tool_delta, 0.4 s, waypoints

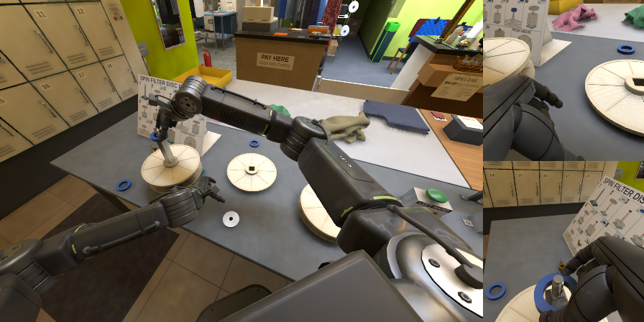R -261 310 416, -50 82 -28, -49 0 87, 29, tips 12 10 105, 12 66 105, 5 38 53, -8 35 47, -18 35 43. L -82 473 310, 52 82 25, 44 -1 -90, 50, tips 13 3 105, 13 -82 105, 5 -37 62, -8 -34 55, -18 -33 50. Base. Head -21 46. Camera 543, 0 72 69, 100 0 0

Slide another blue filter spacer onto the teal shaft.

R471500543500500500485t501518498i502483497m500500501r500500500l500500500 L500500500500500500499t500499500i500501500m500500500r500500500l500500500 B500500500
